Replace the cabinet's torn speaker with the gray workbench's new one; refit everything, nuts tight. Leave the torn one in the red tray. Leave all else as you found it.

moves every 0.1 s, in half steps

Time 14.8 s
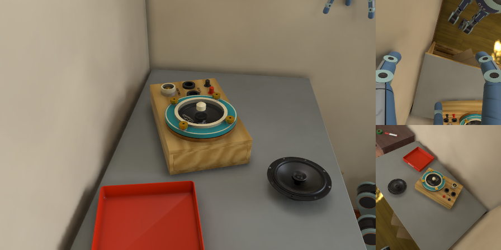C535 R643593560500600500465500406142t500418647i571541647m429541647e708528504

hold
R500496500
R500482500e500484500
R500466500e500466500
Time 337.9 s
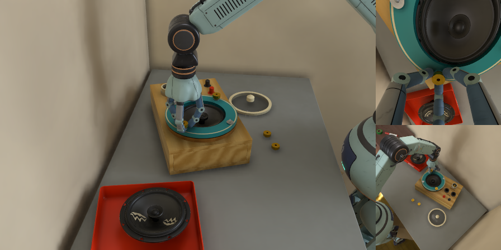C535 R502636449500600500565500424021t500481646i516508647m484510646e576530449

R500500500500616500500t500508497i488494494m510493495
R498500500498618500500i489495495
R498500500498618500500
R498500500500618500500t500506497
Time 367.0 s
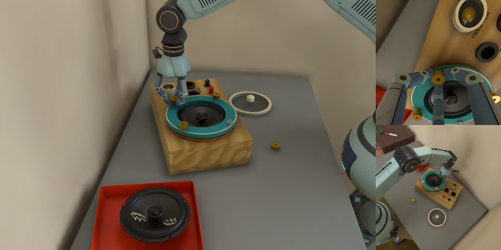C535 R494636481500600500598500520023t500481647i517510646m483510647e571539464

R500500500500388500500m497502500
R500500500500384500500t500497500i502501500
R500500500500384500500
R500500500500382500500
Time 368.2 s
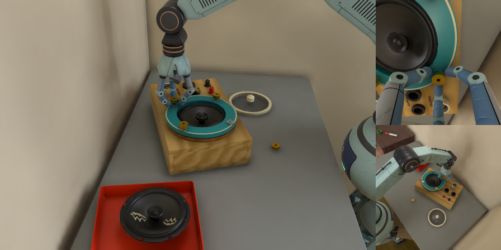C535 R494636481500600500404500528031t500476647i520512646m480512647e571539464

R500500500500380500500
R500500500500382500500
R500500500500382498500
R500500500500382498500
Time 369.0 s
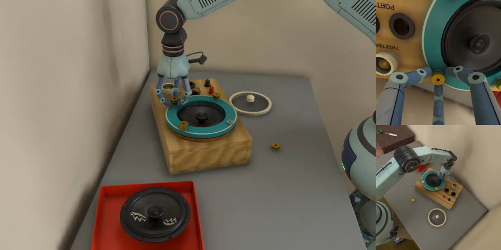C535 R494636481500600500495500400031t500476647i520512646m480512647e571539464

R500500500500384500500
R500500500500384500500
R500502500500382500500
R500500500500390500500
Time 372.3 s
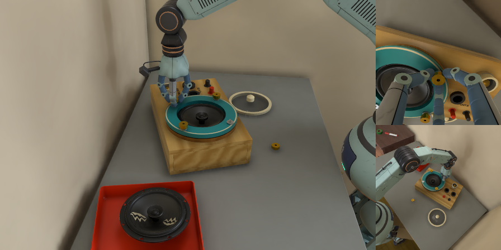C535 R494637481500600500516500599019t500483647i515509647m485509646e571539464

R500500500500618500500
R500500500500618500500
R500500500500616500500
R500500500500616500500
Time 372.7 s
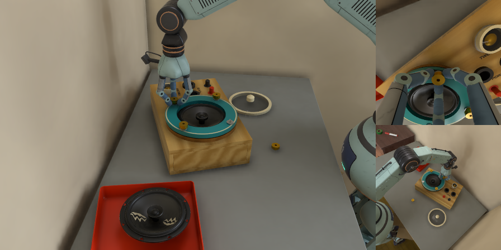C535 R494637481500600500587500549019t500483647i515509647m485509646e571539464

R500500500500608500500
R500500500500566500500
hold
R500500500500504500500
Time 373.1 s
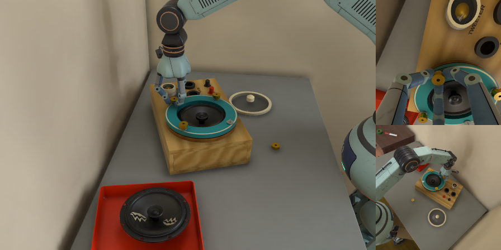C535 R494637481500600500600500500019t500483647i515509647m485509646e571539464

hold
hold
R500500500500494500500t500507497i492496496m507493496
R500500500500484500500t500502499i497498499m503497499
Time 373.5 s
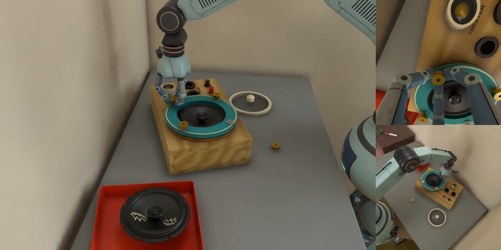C535 R494637481500600500600500501019t500483647i515509647m485509646e571539464

R500500500500446500500t500499500i501500500m499501500
R500500500500406500500t500497500i503501500m498502500
R500500498500390500500t500495500i505502500m496503500
R500500498500384500500t500495500i505502500m496503500
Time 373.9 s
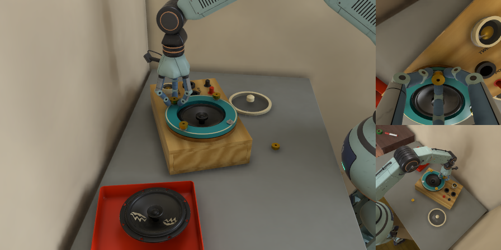C535 R494637481500600500582500557025t500479647i518511647m483511647e571539464

R500500500500384500500i503501500m497501500
R500500502500384500500
R500500500500388500500
R500500500500384500500t500501500
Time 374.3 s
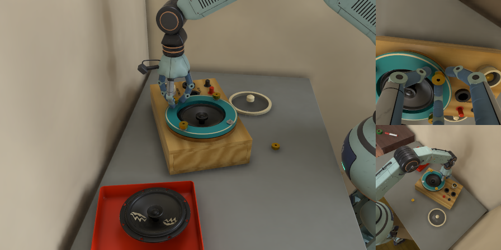C535 R494637481500600500509500600032t500476647i521512647m480512647e571539464

R500500500500384500500
R500500500500386500500
R500500500500388500500
R500500500500386500500
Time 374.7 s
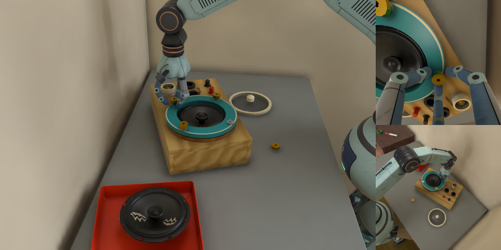C535 R494637481500600500430500571031t500477647i521512647m480512647e571539464

R500500500500384500500
R500500500500384500500
R500500500500386500500
R500500500500386500500
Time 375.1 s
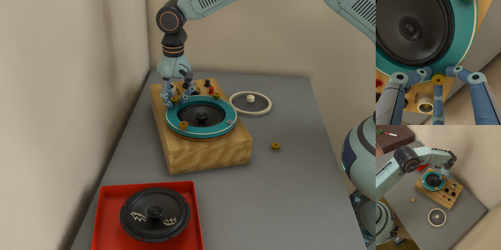C535 R494637481500600500400500492031t500477647i521512647m480512647e571539464

R500500500500384500500
R500500500500384500500
R500500500500384500500
R500500500500386500500
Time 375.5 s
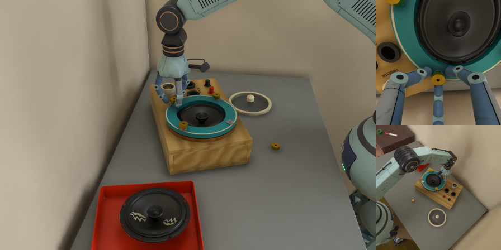C535 R494637481500600500442500418031t500477647i521512647m480512647e571539464

R500500500500386500500
R500500500500386500500
R500500500500386500500
R500500500500392500500
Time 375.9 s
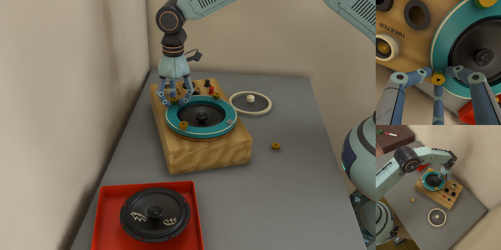C535 R494637481500600500525500403031t500477647i521512647m480512647e571539464

R500500500500432500500
R500502500500478500500
hold
hold
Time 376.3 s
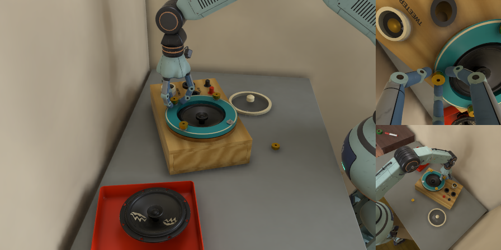C535 R494637481500600500553500415031t500477647i521512647m480512647e571539464

Rt500506500i495498500m505497500
R500498500500504502500
R500500500500508500500t500506500i495497500m505497500
R502500500500518500500t500501500i495497500m505497500
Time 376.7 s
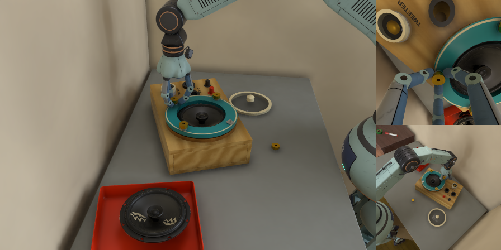C535 R494637481500600500549500413022t500481648i516510647m484509647e571539464

R500500500500556500500t500501499i498498500m501500500
R500500500500594500500t500506497i495498497m505497497
R500500500500608500500t500510496i491496495m509494495
R500500500500614500500t500512495i488495493m512492493
